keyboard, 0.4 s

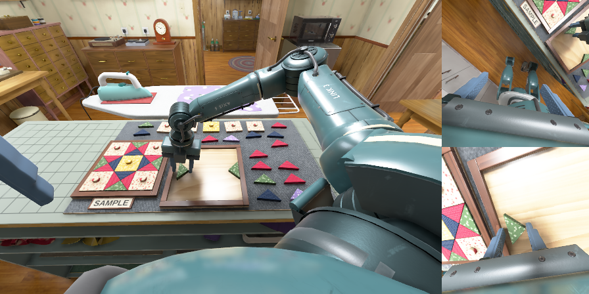R -132 436 360, -15 99 0, 99 15 1, 44. L -224 138 52, 0 100 0, 82 0 58, 110. Base. Head -35 43. Camera 470, 0 68 73, 100 0 0

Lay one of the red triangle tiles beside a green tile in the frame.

R> a10
